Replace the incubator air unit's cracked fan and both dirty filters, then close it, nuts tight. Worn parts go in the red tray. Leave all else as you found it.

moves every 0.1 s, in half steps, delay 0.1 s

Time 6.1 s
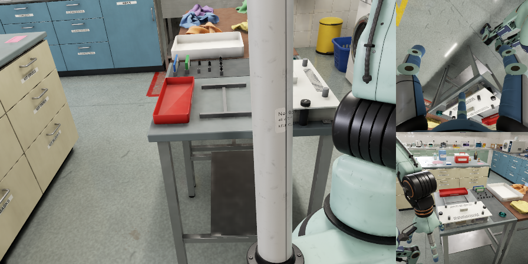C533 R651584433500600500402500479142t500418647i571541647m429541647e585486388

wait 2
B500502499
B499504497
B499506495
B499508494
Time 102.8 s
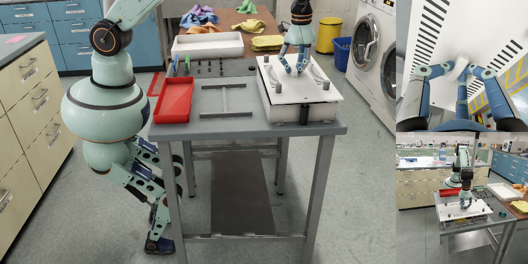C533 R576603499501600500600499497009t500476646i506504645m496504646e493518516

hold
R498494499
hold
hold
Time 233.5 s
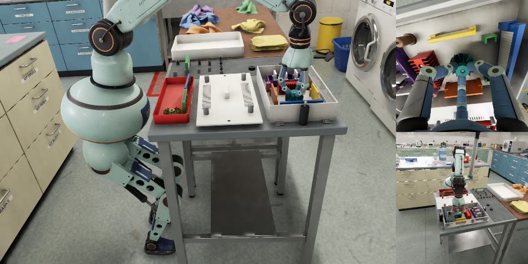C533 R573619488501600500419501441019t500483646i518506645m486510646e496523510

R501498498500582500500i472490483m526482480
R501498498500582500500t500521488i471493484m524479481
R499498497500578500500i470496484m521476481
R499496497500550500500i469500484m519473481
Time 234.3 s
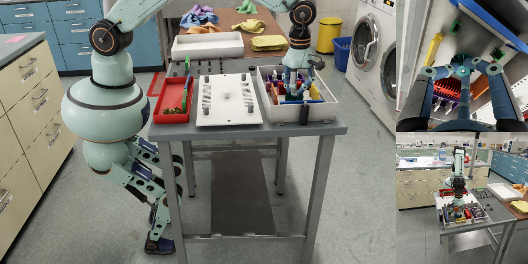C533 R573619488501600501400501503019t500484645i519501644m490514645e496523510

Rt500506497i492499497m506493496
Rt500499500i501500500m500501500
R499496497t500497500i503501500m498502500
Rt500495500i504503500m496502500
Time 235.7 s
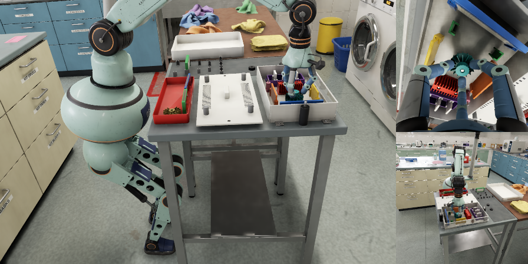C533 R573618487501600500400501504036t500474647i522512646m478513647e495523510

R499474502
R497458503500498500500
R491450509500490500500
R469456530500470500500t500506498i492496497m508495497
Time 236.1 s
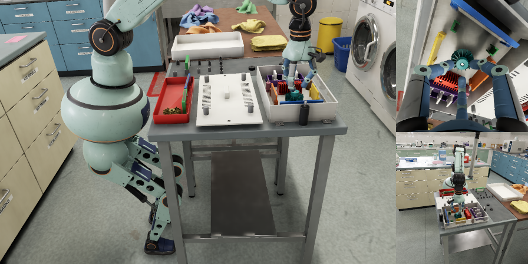C533 R571609489501600500400501498035t500474647i522512646m478513646e493518511

R449468553500448500500t500503500i498499500m503498500
R432482572499432502500t500509497i490494496m510494496
R422494582499422502500t500499501i502501501m498501501
R417500586500416500500
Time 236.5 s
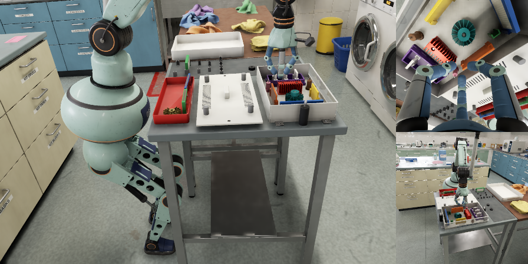C533 R556606505501600500415501447023t500480645i517509645m483509645e481505519

R417500584500416500500
R417500584499416502500
R417500586501416503500
R417500586501414503500i500500501
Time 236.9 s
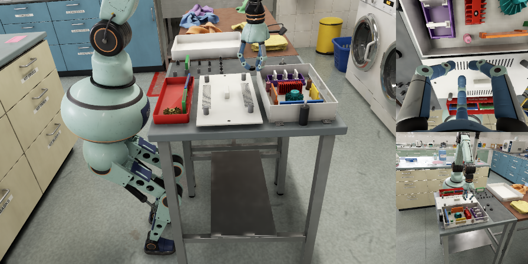C533 R537606523501600500464500407030t500477647i520511646m480511646e467494526

R417500586501414503500
R419500587501416503500
R419502585502418501500
R420502583502418501500
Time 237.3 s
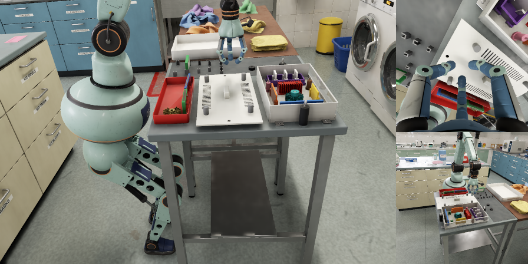C533 R520606540501600500520499402030t500477647i520511647m480511646e454488531

R419500585501416503500
R419500585501416503500
R419500585501418503500
R421500585501418503500
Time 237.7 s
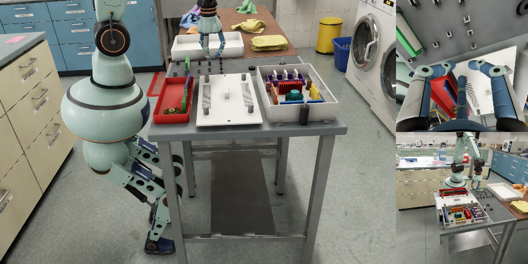C533 R502606558501600500575499433030t500477647i520511647m480511646e444484532

R421500585501418503500
R427502579501424503500
R441500565502438501500
R457500547502454501500
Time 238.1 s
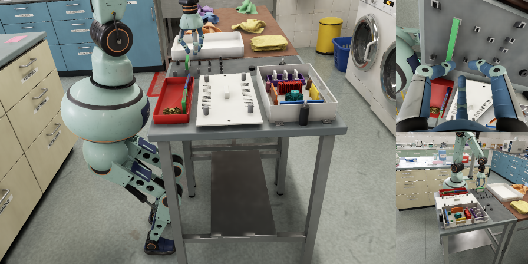C533 R485607575501600500599499485030t500477647i520511647m480511646e440483532

R473500529501472503500
R489500515
hold
R502500501502500501500
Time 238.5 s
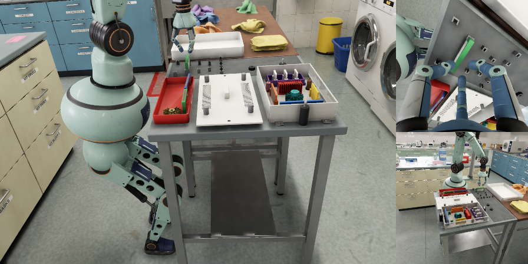C533 R482607578500600500600500497030t500477647i520511647m480511646e440483532

hold
hold
hold
hold
R499510502
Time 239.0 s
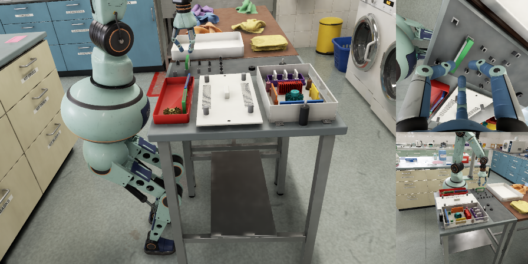C533 R482607579500600501600500497030t500477647i520511647m480511646e440483532

R499520504500502500500
R501528504
R501534503499504502500
R499536502
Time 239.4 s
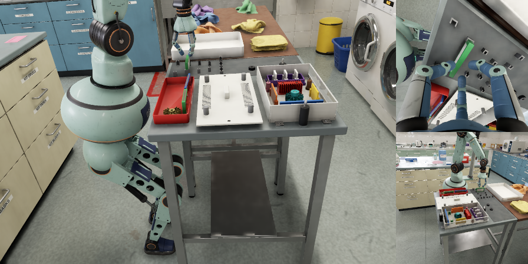C533 R482613579500600500600500495030t500477647i520511647m480511646e445485536

R500530500t500505500i495497500m503498501
R500524500
R500520500t500505500i495497500m504498500
R500510500t500505500i495497500m505497500
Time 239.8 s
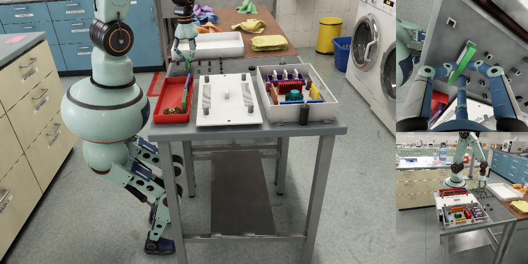C533 R482618579499600500600501495021t500482647i516509647m483510647e449486540

Rt500505500i495497500m505497500
Rt500500499i499499500m505497500
Rt500499499i500500499m506497499
Rm506496499
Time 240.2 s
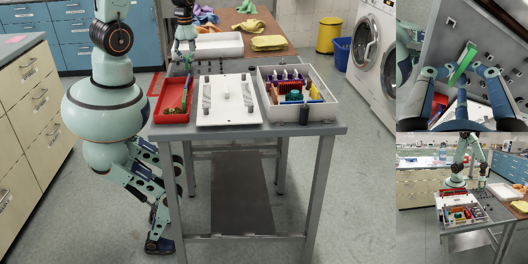C533 R482619579499600500600501495017t500482647i513508647m487508647e449486540

Rm506496499
hold
Rm505496499
Rm505496499
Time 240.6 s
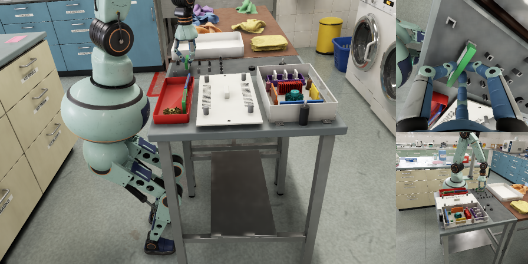C533 R482619579499600500600501495014t500481647i514508647m491506648e449486540

Rt500505498i495497497m506495496
Rt500512495i486492492m514491490
Rt500519490i479488486m521486482
Rt500520490i481489487m520485483
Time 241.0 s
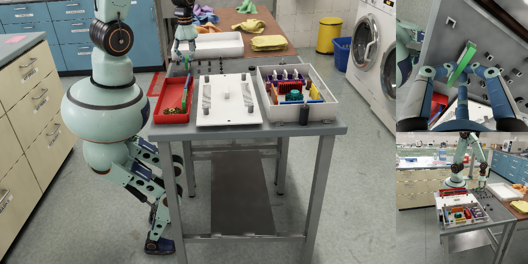C533 R482619579499600500600501495006t500482646i508505643m496505645e449486540

R500490500
R500474500i483489488
R500452500
R501434498
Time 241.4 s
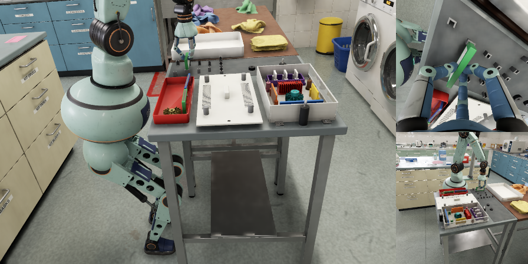C533 R482613579499600500600501495006t500483646i507505643m496505645e445485536

R503432497
R509440491498504499500
R527454469499514497500
R544470445499524497500
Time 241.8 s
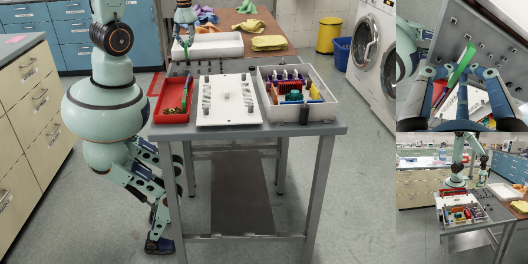C533 R485600576501600500600499490006t500483646i507505643m496505645e436482529

R559484423499532496500
R569494413499536496500
R575500409499538496500
R575502407500538494500
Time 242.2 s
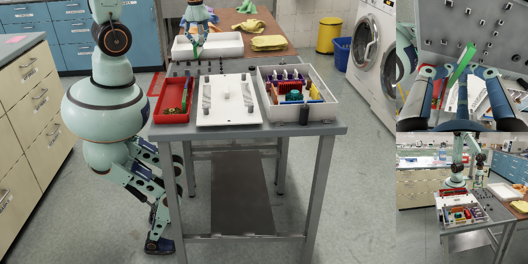C533 R502597556503600500592497462006t500483646i507505643m496505645e435482528

R576502405500538494500
R573502406500538494500
R573500406500538494500
R576500405500540494500t500519490m518485485
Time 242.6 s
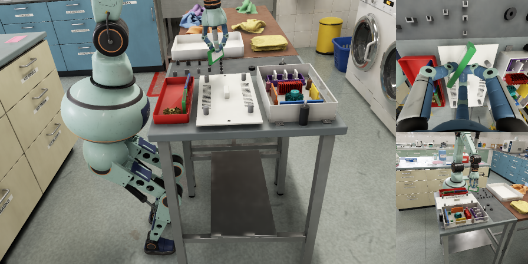C533 R516597538507600501580495440006t500483646i507505643m496505645e442484529

R576502405502540494500
R576504405502538494500
R576502405502538494500
R574502404502540494500
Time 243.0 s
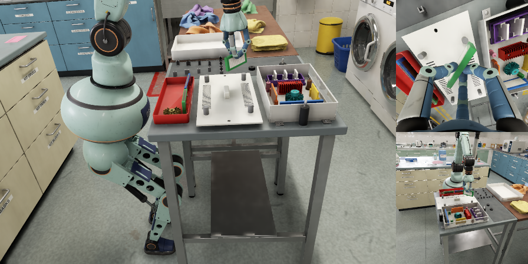C533 R535597515510599501556495417005t500483646i507505643m496505645e454488526

R573502406502540494500
R575502407502538494500
R575502407502538494500
R576502405504540493500
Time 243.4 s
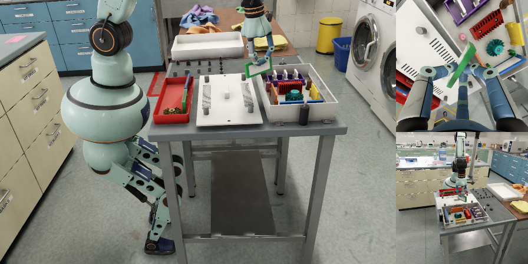C533 R552597495514599500529496404005t500483646i507505643m496505645e467495519

R576504405504538493500
R573506408504536493500
R565512418504534495500
R554518432504528495500
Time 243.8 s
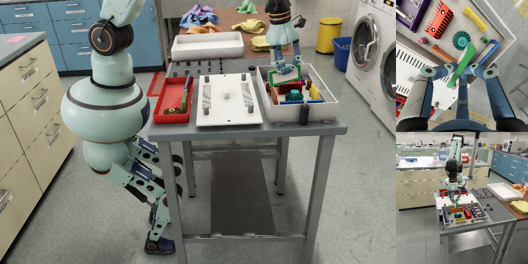C533 R567599476517599500503500400005t500483646i507505643m496505645e480506509

R535522459501518496500
R516522482499508497500
R504516493
R501506498
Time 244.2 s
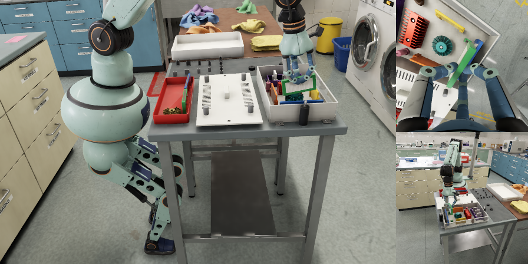C533 R570602472518598500497500400005t500483646i507505643m496505645e485511506

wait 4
Rm517485486
hold
hold
R500510500508502496500
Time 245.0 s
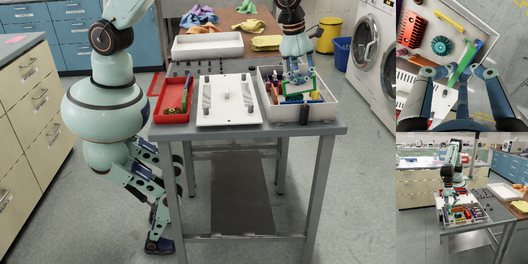C533 R570602472519598500497501400005t500483646i507505643m496505645e485511506

R501520498511502493500
R501526496508500494500
R501524498
R500520500
